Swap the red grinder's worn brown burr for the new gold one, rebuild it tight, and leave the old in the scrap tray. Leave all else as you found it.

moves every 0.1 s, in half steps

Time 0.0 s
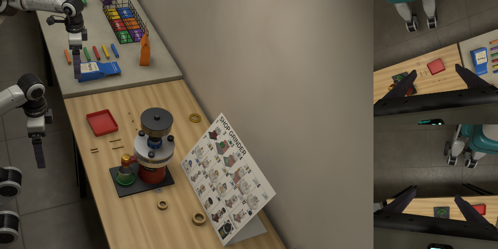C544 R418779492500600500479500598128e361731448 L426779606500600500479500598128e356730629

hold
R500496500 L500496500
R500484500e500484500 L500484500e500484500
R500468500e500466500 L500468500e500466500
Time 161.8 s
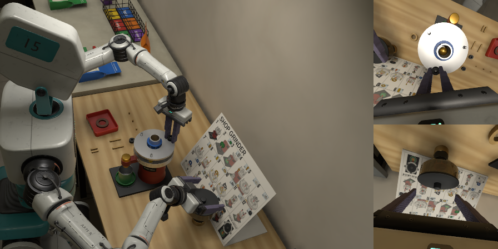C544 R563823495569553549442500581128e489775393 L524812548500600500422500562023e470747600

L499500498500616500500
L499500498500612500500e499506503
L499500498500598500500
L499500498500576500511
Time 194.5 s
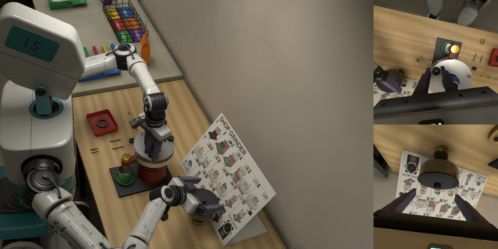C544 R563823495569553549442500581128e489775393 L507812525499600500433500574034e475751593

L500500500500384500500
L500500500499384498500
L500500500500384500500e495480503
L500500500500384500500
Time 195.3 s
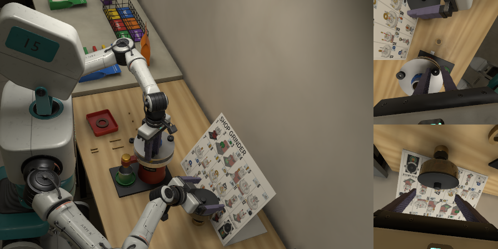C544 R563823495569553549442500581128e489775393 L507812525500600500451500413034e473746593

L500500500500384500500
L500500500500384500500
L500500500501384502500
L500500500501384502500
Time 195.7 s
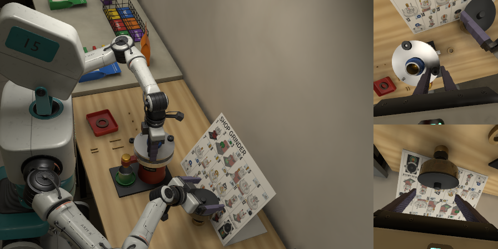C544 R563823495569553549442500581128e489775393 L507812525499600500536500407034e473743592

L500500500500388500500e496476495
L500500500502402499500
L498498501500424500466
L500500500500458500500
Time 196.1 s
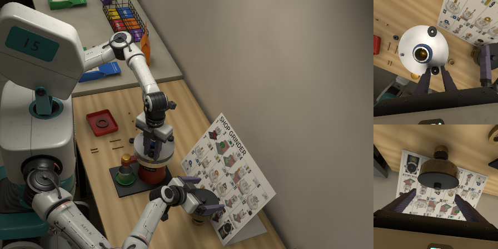C544 R563823495569553549442500581128e489775393 L507812525500600500586500449034e472739592

hold
L500500500500498500500
L502500499500508500500
L502500499500550500500
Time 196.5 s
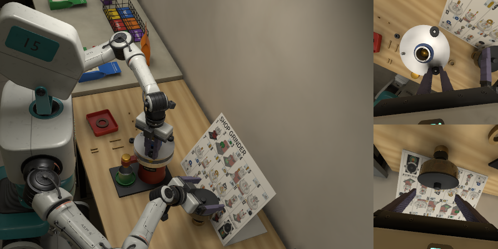C544 R563823495569553549442500581128e489775393 L506812526499600500583501445023e472738592

L502500499500594500500
L502500499500614500500
L502500499498616501500
L504500498498616501500
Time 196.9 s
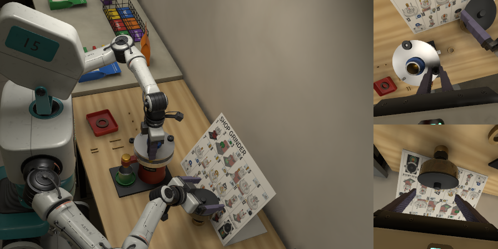C544 R563823495569553549442500581128e489775393 L506812526499600500514500401023e473742592

L504500498497618499500
L503500496497618499500
L503500496497618499500
L503500496498618501500
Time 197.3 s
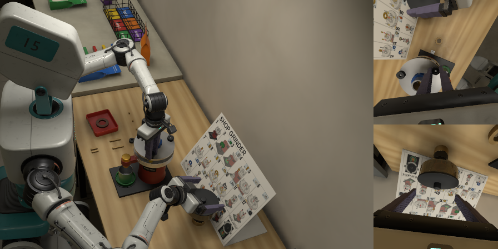C544 R563823495569553549442500581128e489775393 L506812526500600501432500427023e474746593

L503500496498618501500
L503500496498618501500e501508502
L503500496498616501500
L503500496498616501500
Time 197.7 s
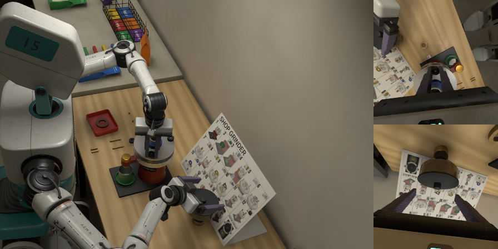C544 R563823495569553549442500581128e489775393 L506812526500600501400500495023e474748593

L502500495498618501500
L500500496499618503500
L500500496499618503500
L500500496499618503500
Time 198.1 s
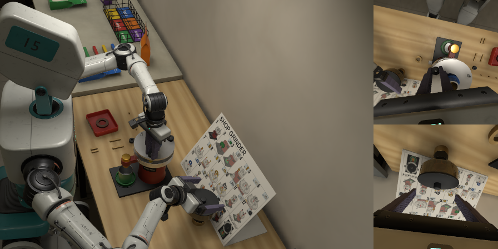C544 R563823495569553549442500581128e489775393 L507812526500600500433500574023e474751593

L500500496499618503500
L501500497499618503500
L501500497498614501500
L501500497498598501500
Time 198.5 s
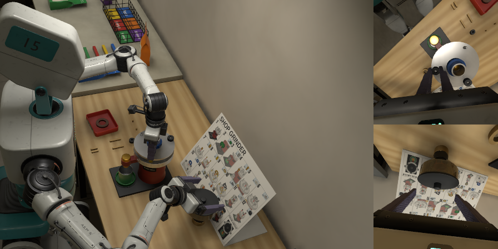C544 R563823495569553549442500581128e489775393 L507812526500600500523500597023e475754593

L501500497498578501500
L501500497500546500500
L501500497500520500500
hold
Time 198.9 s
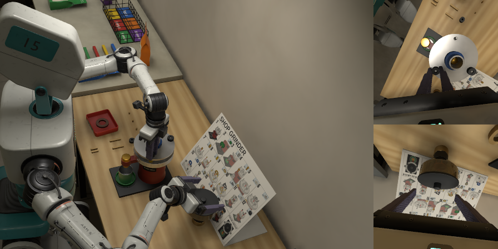C544 R563823495569553549442500581128e489775393 L507812526499600500547500588023e475755593

hold
L499500498499504498517
hold
hold
hold
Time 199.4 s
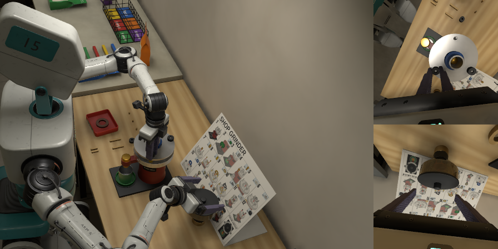C544 R563823495569553549442500581128e489775393 L507812526500600500548500588023e475755593

hold
L500500500500502500500
L501496502
L500478500
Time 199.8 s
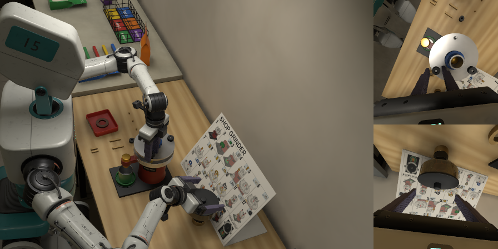C544 R563823495569553549442500581128e489775393 L507812525500600500549500587040e475755593

L500454500500496500500
L500426504500470500500e494454496
L497410512500444500500e485428501
L491414527500436500500e474426515
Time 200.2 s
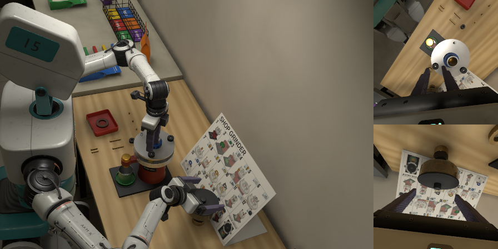C544 R563823495569553549442500581128e489775393 L507800526500600500535500594040e473744593

L484432541501440502500e469446528
L480464559501442502500e465474546
L473492573500440500500e457494563
L469520584500434500500e451508573
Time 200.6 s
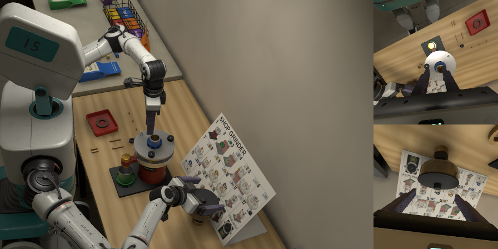C544 R563823495569553549442500581128e489775393 L502788539500600500483500598040e465737603

L468540586501430502500
L468556585501428502500
L470562581500426500500
L471566578501426502500
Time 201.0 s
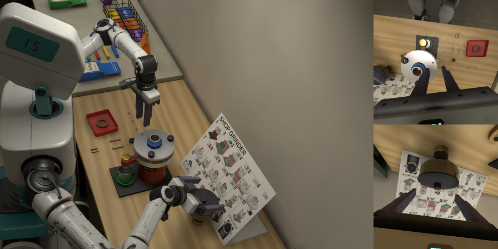C544 R563823495569553549442500581128e489775393 L495799558500600500433500574040e452743619

L470570577501426502500
L471572574500426500500e434530547
L472574571500426500500e435530540
L476578565501426502500e443544534
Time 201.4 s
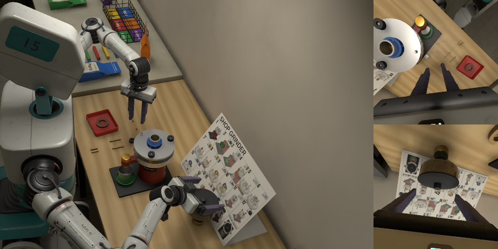C544 R563823495569553549442500581128e489775393 L489815574500600499404500526040e438750630

L479586557501426502500e452548525
L483592544502426499500e460540519
L490598529502426499500e475532512
L493598519500430500500
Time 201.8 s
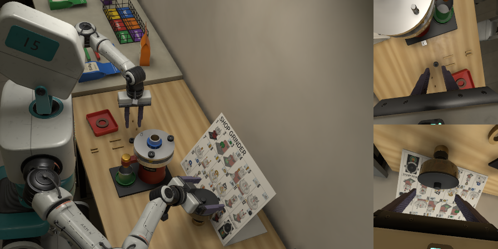C544 R563823495569553549442500581128e489775393 L485833584500600500403500477040e429760634

L496592511500434500500
L498570505502450499500
L499544503502468499500
L500520500500484500500
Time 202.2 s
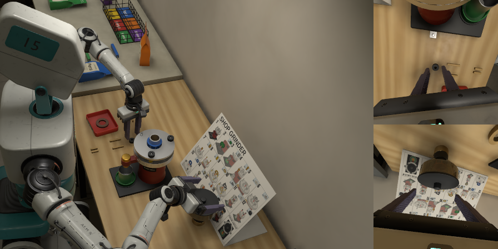C544 R563823495569553549442500581128e489775393 L484852586499600500423499436040e430765634

hold
hold
L500500500
hold
L500500500
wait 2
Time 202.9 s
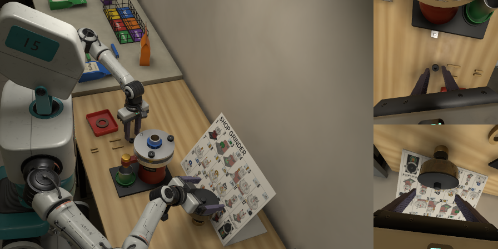C544 R563823495569553549442500581128e489775393 L484852586499600500424499435040e430766634

L501518502
L501534502
L500536500
L500530500499500498460
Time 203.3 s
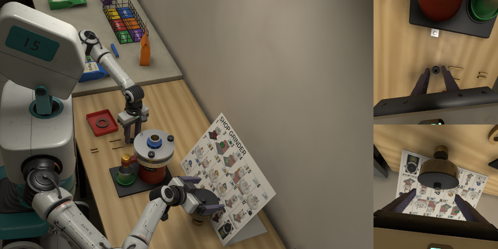C544 R563823495569553549442500581128e489775393 L484859586499600500424499435040e431768633

L498518501
hold
hold
hold
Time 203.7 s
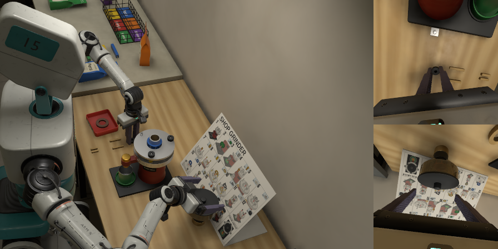C544 R563823495569553549442500581128e489775393 L484860586500600499424499435023e431769633

hold
L500496500
L502480499501494502500
L502458499500482500500
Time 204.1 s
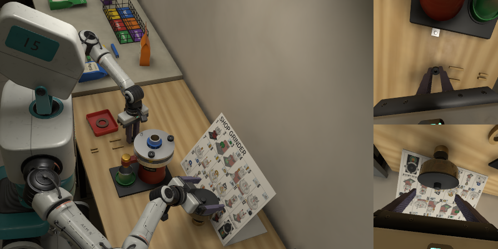C544 R563823495569553549442500581128e489775393 L484857586499600500427499432023e431768633

L501434497500454500500e495474503
L500418496500426500500e494466505
L503408492501410502500
L505406487501404502500
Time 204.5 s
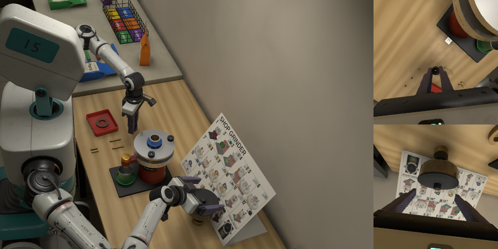C544 R563823495569553549442500581128e489776393 L485841585500600500467500406023e429762634

L507404479501402502500
L508408471501404502500
L513412463500404500500
L518418454500402500500e544456476
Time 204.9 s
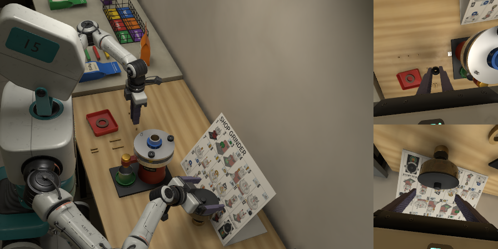C544 R563823495569553549442500581128e489776393 L487818577500600500548500412023e434755632

L520428441500402500500
L523440429500402500500
L526456421500404500500
L528468420498408501500
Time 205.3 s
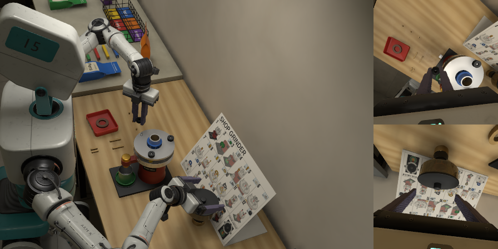C544 R563823495569553549442500581128e489776393 L492807564500600501591500459023e447746623

L522484431498424501500
L518500449500444500500e534478466
L508512471500466500500
L504516489499482498500
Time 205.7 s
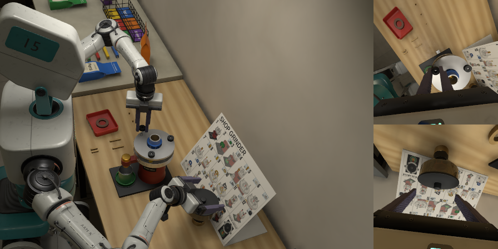C544 R563823495569553549442500581128e489775393 L496806552499600500600501503023e456741615

L500512500
L500504500
hold
hold
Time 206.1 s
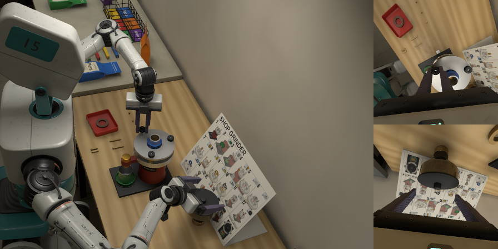C544 R563823495569553549442500581128e489775393 L496807552500600500600500505023e456742616

hold
L500502500
L500506500
L498510501
L498510501
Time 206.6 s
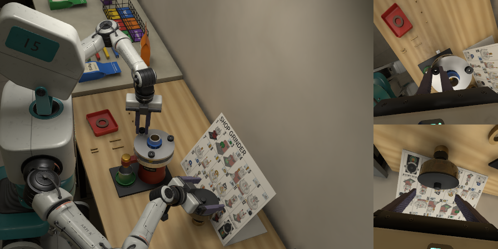C544 R563823495569553549442500581128e489775393 L495809552500600500600500505023e456743616

L500510500
L500512500
L500512500
L500510500
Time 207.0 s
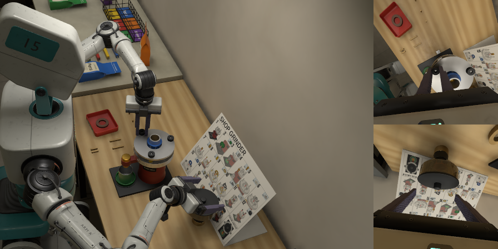C544 R563823495569553549442500581128e489775393 L496811552500600500600500505023e456744616

L500508500
hold
hold
L500504500500550500500
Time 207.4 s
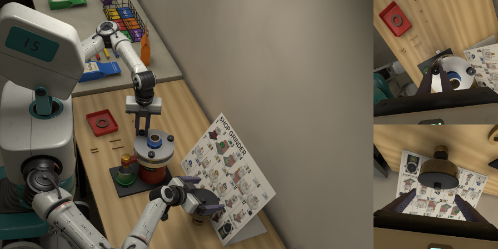C544 R563823495569553549442500581128e489775393 L495812552500600500600500500023e456744616

L498504501500598500500
L500504500500616500500
L500504500500618500500
L501504502500618500500
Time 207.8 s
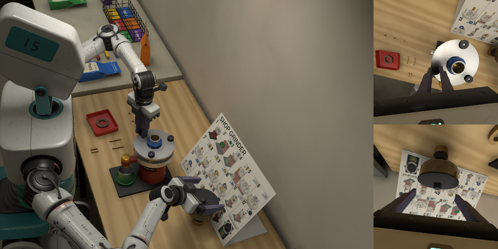C544 R563823495569553549442500581128e489775393 L495812552500600500564500424023e457747616

L501504502500618500500e501510502
L501504502498618501500
L502504499498618501500
L502504499500618500500
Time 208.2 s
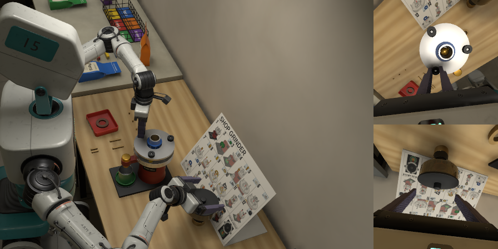C544 R563823495569553549442500581128e489775393 L495812552500600500481500402023e457750617

L502504499500618500500e504510498
L502504499498618501500
L502504499498618501500
L502504499500618500500
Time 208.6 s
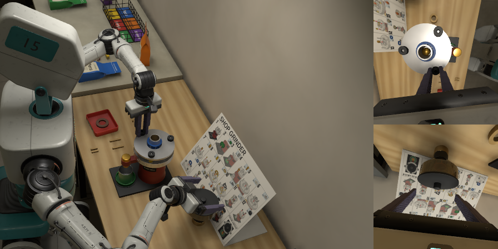C544 R563823495569553549442500581128e489775393 L495812552500600500412500453023e458752617

L501504497500620500500e504510498
L501504497498620501500
L501504497498618501500
L501504497498618501500e502508499
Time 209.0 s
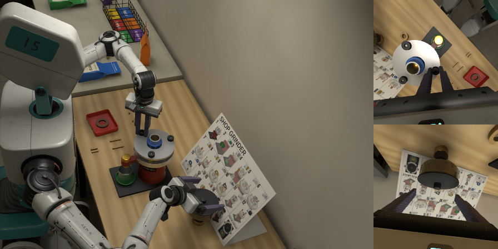C544 R563823495569553549442500581128e489775393 L496812552500600500408500539023e458754616

L499504498498618501500
L499504498498618501500
L499504498498618501500
L499504498500620500500e502508499
